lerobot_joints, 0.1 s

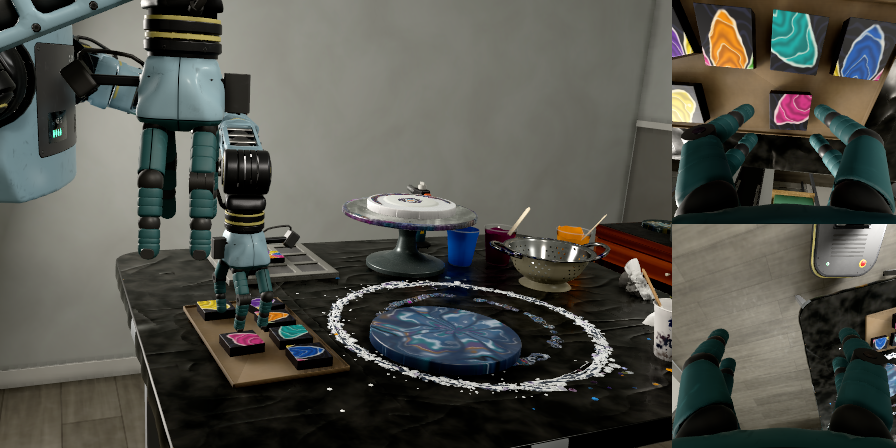R joints -57 80 84 121 99 -115 -66, 319 -430 308, 0 0 -100, 0 100 0, 112, tips 19 -66 131, 19 66 131, -19 66 131, -19 -66 131. L joints 74 20 -97 104 -107 83 17, 375 9 61, -1 1 -100, 36 -93 -1, 62, tips 19 39 131, 19 -39 131, -19 -39 131, -19 38 131. Torso joints 680. Base. Camera 365 -987 440, 15 96 -23, 99 -14 6
{"right_j1.pos": -57.1, "right_j2.pos": 80.2, "right_j3.pos": 83.9, "right_j4.pos": 120.9, "right_j5.pos": 99.4, "right_j6.pos": -115.4, "right_j7.pos": -66.5, "right_grip.pos": 100, "right_thumb_x.pos": 18.6, "right_thumb_y.pos": -65.9, "right_thumb_z.pos": 131.2, "right_index_x.pos": 18.6, "right_index_y.pos": 65.7, "right_index_z.pos": 131.2, "right_middle_x.pos": -18.6, "right_middle_y.pos": 65.7, "right_middle_z.pos": 131.2, "right_ring_x.pos": -18.6, "right_ring_y.pos": -65.7, "right_ring_z.pos": 131.2, "left_j1.pos": 74.4, "left_j2.pos": 20.3, "left_j3.pos": -96.9, "left_j4.pos": 104.1, "left_j5.pos": -107.2, "left_j6.pos": 82.6, "left_j7.pos": 16.9, "left_grip.pos": 55, "left_thumb_x.pos": 18.6, "left_thumb_y.pos": 39.4, "left_thumb_z.pos": 131.3, "left_index_x.pos": 18.6, "left_index_y.pos": -38.8, "left_index_z.pos": 131.0, "left_middle_x.pos": -18.6, "left_middle_y.pos": -38.8, "left_middle_z.pos": 131.1, "left_ring_x.pos": -18.6, "left_ring_y.pos": 38.4, "left_ring_z.pos": 130.6, "t1.pos": 679.8, "forward.pos": 0.0, "left.pos": 0.0, "turn_left.pos": 0.0}

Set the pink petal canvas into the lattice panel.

{"right_j1.pos": -57.1, "right_j2.pos": 80.3, "right_j3.pos": 83.9, "right_j4.pos": 120.9, "right_j5.pos": 99.5, "right_j6.pos": -115.3, "right_j7.pos": -66.4, "right_grip.pos": 100, "right_thumb_x.pos": 18.6, "right_thumb_y.pos": -65.8, "right_thumb_z.pos": 131.2, "right_index_x.pos": 18.6, "right_index_y.pos": 65.7, "right_index_z.pos": 131.2, "right_middle_x.pos": -18.6, "right_middle_y.pos": 65.7, "right_middle_z.pos": 131.2, "right_ring_x.pos": -18.6, "right_ring_y.pos": -65.7, "right_ring_z.pos": 131.2, "left_j1.pos": 73.5, "left_j2.pos": 18.8, "left_j3.pos": -97.6, "left_j4.pos": 102.5, "left_j5.pos": -108.4, "left_j6.pos": 81.0, "left_j7.pos": 15.0, "left_grip.pos": 56, "left_thumb_x.pos": 18.6, "left_thumb_y.pos": 38.9, "left_thumb_z.pos": 130.8, "left_index_x.pos": 18.6, "left_index_y.pos": -38.6, "left_index_z.pos": 130.9, "left_middle_x.pos": -18.6, "left_middle_y.pos": -38.5, "left_middle_z.pos": 131.1, "left_ring_x.pos": -18.6, "left_ring_y.pos": 38.4, "left_ring_z.pos": 130.6, "t1.pos": 679.8, "forward.pos": -0.2, "left.pos": 0.1, "turn_left.pos": 0.0}
